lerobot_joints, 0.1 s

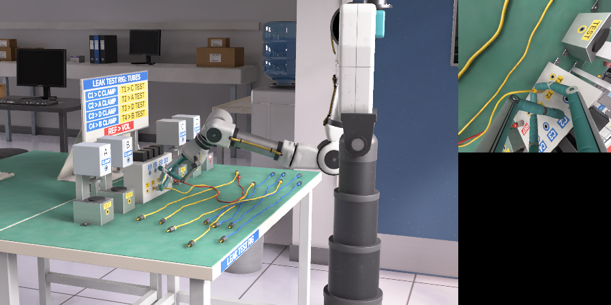R joints 4 -2 -8 103 -13 -67 17, 616 -237 41, 65 -11 -75, 74 -12 66, 37, tips 0 53 154, 10 1 198, -10 3 198. Torso joints 467. Base. Camera -22 1854 562, 20 -96 -18, -98 -20 0
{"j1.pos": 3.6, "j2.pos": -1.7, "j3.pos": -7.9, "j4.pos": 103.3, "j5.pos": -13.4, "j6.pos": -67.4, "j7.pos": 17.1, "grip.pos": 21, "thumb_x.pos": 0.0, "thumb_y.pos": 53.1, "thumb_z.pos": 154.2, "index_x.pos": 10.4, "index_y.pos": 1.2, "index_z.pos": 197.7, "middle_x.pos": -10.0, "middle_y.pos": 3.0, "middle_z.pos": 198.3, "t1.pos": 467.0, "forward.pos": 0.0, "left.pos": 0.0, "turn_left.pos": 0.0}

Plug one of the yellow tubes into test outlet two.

{"j1.pos": 4.4, "j2.pos": -1.6, "j3.pos": -7.8, "j4.pos": 102.6, "j5.pos": -13.2, "j6.pos": -67.4, "j7.pos": 17.1, "grip.pos": 12, "thumb_x.pos": 0.0, "thumb_y.pos": 53.1, "thumb_z.pos": 154.1, "index_x.pos": 3.7, "index_y.pos": 1.8, "index_z.pos": 195.8, "middle_x.pos": -2.7, "middle_y.pos": 2.5, "middle_z.pos": 196.1, "t1.pos": 467.0, "forward.pos": 0.0, "left.pos": 0.0, "turn_left.pos": 0.0}
